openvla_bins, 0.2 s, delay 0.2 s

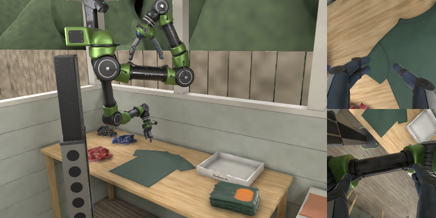R -82 -251 1297, 2 97 25, 97 -8 22, 126, tips 0 -75 146, 12 74 147, -12 74 147. L -112 231 2103, 7 92 38, 42 32 -85, 46, tips 0 32 145, 12 -31 146, -12 -31 146. Base. Camera 1659, -2 -97 -25

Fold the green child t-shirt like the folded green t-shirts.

128 128 128 128 128 128 255 128 128 128 128 128 128 128 128 128 115 131 129 122 111 124 93 128 128 128 128 128 128 128 128 128 128 128 128
